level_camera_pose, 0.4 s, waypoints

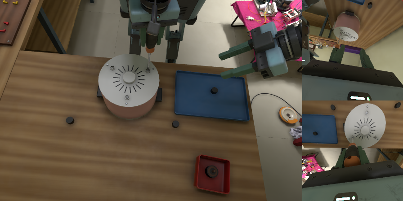R 29 437 373, 0 100 0, -98 0 -19, 33. L 217 405 279, -71 71 3, -6 -1 -100, 46. Base. Camera 730, 6 92 40, 100 -7 0
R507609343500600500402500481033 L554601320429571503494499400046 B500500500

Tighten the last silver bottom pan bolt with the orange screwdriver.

R507609343500600500452500412000 L554602320429571504494499400046
